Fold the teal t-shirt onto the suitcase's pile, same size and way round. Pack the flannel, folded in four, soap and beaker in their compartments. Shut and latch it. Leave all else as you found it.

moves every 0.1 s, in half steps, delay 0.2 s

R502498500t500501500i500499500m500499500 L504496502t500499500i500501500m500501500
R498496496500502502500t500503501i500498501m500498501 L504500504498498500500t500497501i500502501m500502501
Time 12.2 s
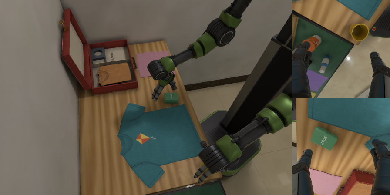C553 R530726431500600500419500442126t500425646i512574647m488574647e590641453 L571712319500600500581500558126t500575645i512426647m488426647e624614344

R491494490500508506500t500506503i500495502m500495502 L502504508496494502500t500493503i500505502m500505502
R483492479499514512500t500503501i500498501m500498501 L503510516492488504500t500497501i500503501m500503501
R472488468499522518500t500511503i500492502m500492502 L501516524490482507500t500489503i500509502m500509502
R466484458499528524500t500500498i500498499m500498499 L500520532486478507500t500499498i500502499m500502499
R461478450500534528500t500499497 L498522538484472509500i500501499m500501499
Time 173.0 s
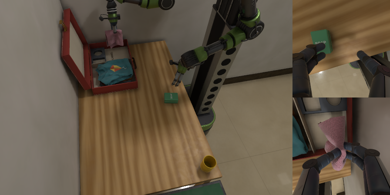C553 R450706547496598521480479596001t500492641i512510645m488511645e534658561 L549731459476597497524509597070t500544646i512457647m488457647e635649476

hold
R504504502504500502500
R504510502508500502500
R504522504514500503500
R504530506520500505500
R504538508524500505500
R505544510528500506500
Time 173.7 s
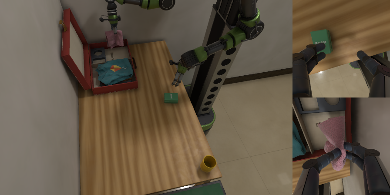C553 R450708547496597525480475595001t500492641i512510645m488511645e534658561 L549731459476597497524509597070t500544646i512457647m488457647e635649476

R505546512530500506500m500480490
R503546514531500508500
R503546516531500508500
R501546518531500508500
R501546518530500506500
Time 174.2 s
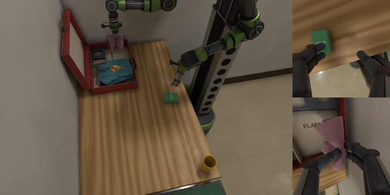C553 R450718550492589544482455587001t500493641i512511645m488511645e536659558 L549731459476597497524509597070t500544646i512457647m488457647e635649476

R499546520530500506500
R499542520530498506500i500480490
R499538520528498506500
R499530518522500507500
R499522514516500505500
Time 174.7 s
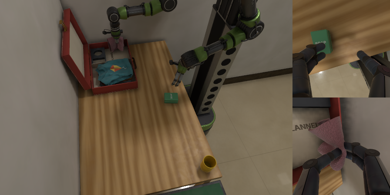C553 R450726554488578561484438577001t500493641i512511645m488511645e536658556 L549731459476597497524509597070t500544646i512457647m488457647e635649476

R501514510510500503500
Rt500520489
hold
hold
hold
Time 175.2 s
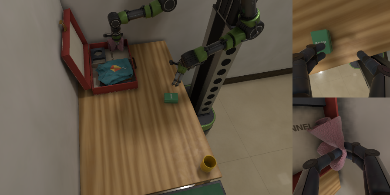C553 R450729556487573567485432572000t500494640i512511645m488511645e535658556 L549731459475597497524509597070t500544646i512457647m488457647e635649476

R504498496
R503500490
R507502480
R506502472
R510504465
R510506461
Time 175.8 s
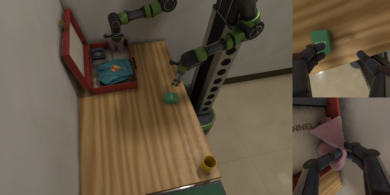C553 R450730555487573567485432572000t500494641i512511645m488511645e535658555 L549731459476597497524509597070t500544646i512457647m488457647e635649476

R512508459498500500500
R512510459496500498500
R512512459492500498500
R510514459490500499500
R510514459488500499500
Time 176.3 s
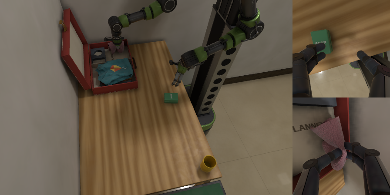C553 R452732546487574566485433573001t500494641i512511645m488511645e535658553 L549731459476597497524509597070t500544646i512457647m488457647e635649476

R510516461488500499500
R510518463486500497500
R508522465482500497500
R508524469482500497500
R507524476482500497500
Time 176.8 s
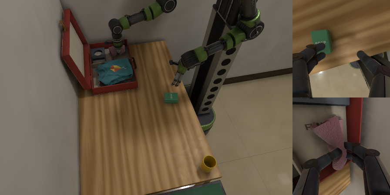C553 R453735539488580559484440578001t500493641i512511645m488511645e534657551 L549731459476597497524509597070t500544646i512457647m488457647e635649476

R507520482484500497500
R505518486488500497500
R504512492492500498500
Rm500479490
hold
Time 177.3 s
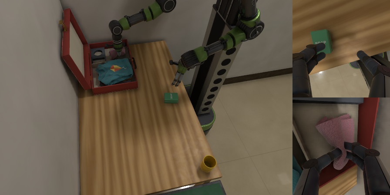C553 R454739535490585552482448583001t500493641i512511645m488511645e533657551 L549731459475597497524509597070t500544646i512457647m488457647e635649476

hold
Rt500521488
R502498500
hold
Ri500479490
R504498498500498500500
R504500494498496500500
R505502488496492498500
R507504484494490498500
R507506480494486498500
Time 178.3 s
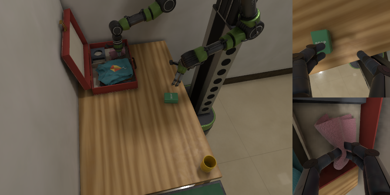C553 R454740534490586550482449584001t500493641i512511645m488511645e533657551 L549731459476597497524509597070t500544646i512457647m488457647e635649476

R507508480494484498500
R505510482492482498500
R505514486490482497500
R504516494488484497500
R502518500484490495500
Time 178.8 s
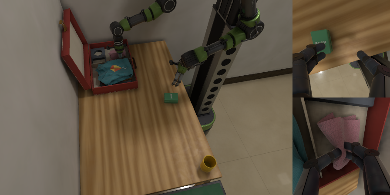C553 R455741530487588546474452584001t500493641i512511645m488511645e534657551 L549731459476597497524509597070t500544646i512457647m488457647e635649476

R500520504482494495500
R500522506480496493500
R500522508482500493500
R501522510484504493500
R499520512486508495500
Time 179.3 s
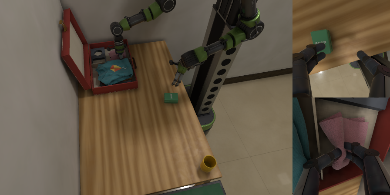C553 R455746530487593535466462586000t500493641i512511645m488511645e532657553 L549731459475597497524509597070t500544646i512457647m488457647e635649476

R499518514488510497500
R499516514490510499500
R499512512494510498500
R501510510496508498500
hold
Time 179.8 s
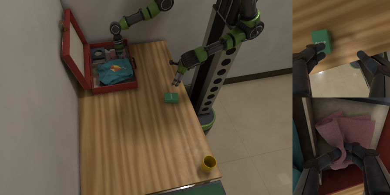C553 R455749532491596528470471591000t500493641i512510645m488511645e530656554 L549731459475597497524509597070t500544646i512457647m488457647e635649476

hold
hold
R504502502
R504494504
R502484504
R502470506498502500500
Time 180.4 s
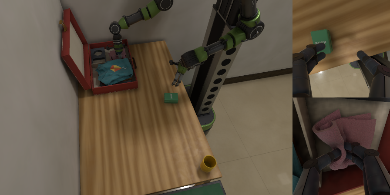C553 R454750532493596527473472592000t500493641i512510645m488511645e530656555 L549731459475597497524509597070t500544646i512457647m488457647e635649476

R502456506496504498500
R502442504
R502434502496504498500
R502430500496506498500
R500426500494506498500
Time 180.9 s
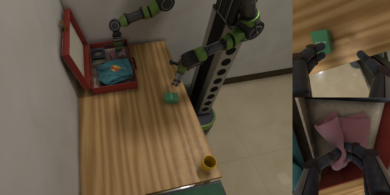C553 R455744533493597525474474593000t500493641i512510645m488511645e533657556 L549731459476597497524509597070t500544646i512457647m488457647e635649476

R502426498494506498500
R502424496494506498500
R504424492494506498500
R503424490494506498500
R505428488494506498500
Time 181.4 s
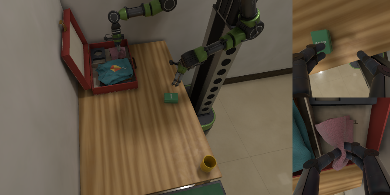C553 R455731533495597522477478595000t500493641i512510645m488511645e536659557 L549731459476597497524509597070t500544646i512457647m488457647e635649476

R505434484494504498500
R507440478492504498500
R508446471492502496500
R510450461492502498500
R511454453492500498500
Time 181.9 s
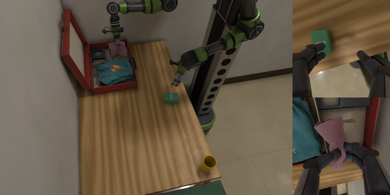C553 R455718530497598518480482596000t500493641i512510645m488511645e537659558 L549731459476597497524509597070t500544646i512457647m488457647e635649476

R513460445492500498500
R513466445492500498500
R513474449
R510480459496500498500
R507488474
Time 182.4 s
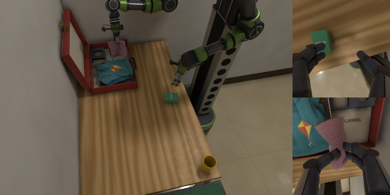C553 R457710521498599513480487597000t500493641i512510645m488511645e537659556 L549731459476597497524509597070t500544646i512457647m488457647e635649476

hold
R504496494498500500500
hold
hold
hold
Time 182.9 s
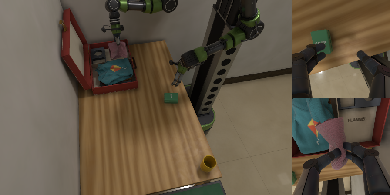C553 R458707516499599511480489597000t500493641i512510645m488511645e536658555 L549731459476597497524509597070t500544646i512457647m488457647e635649476

hold
hold
hold
hold
hold
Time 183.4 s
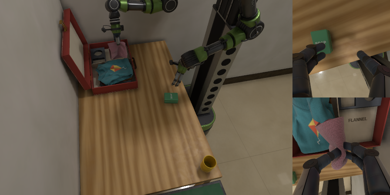C553 R458707516498599511480489597000t500493641i512510645m488511645e537658555 L549731459476597497524509597070t500544646i512457647m488457647e635649476

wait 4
R502506498498500500500
R504512492
R503524488494500498500
R505530486492500498500
R503534490492500498500
R502536498492500498500
R499534512490500499500
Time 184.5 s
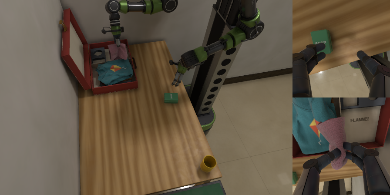C553 R458710514499600509480491598000t500493641i512510645m488510645e537658554 L549731459476597497524509597070t500544646i512457647m488457647e635649476

R498532528
R494530542492502498500t500522487
R493528548492502500500
R493528548494500500500
R495528546
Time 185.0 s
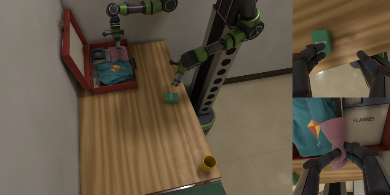C553 R457717517500600503480497598000t500493641i512510645m488510645e537659557 L549731459476597497524509597070t500544646i512457647m488457647e635649476

R495530544500500500500
R494530542502500500500
R494530540504500502500
R494530538504500502500
R494532540506500502500
